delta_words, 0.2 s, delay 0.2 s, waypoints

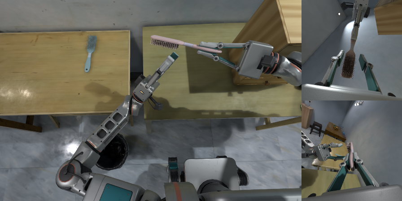R 171 501 314, -93 14 34, 15 -69 70, 10. L 71 559 306, 57 -68 46, 34 70 62, 55. Camera 1649, 0 96 27, 100 0 0

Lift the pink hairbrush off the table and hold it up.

R up 1 tipaway 0 close 9 L right 27 up 10 near 6 tipnear 3 ccw 6 tipright 5
